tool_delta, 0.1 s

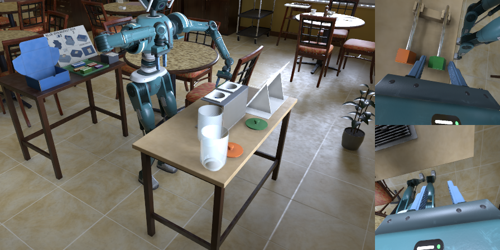R -143 618 1685, 0 100 0, -57 1 -82, 49. L 263 990 2246, -33 79 -51, -84 0 54, 55. Base. Camera 1009, 0 51 86, 100 -1 0

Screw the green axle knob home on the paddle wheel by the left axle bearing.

L500500500500500500460 B500500500
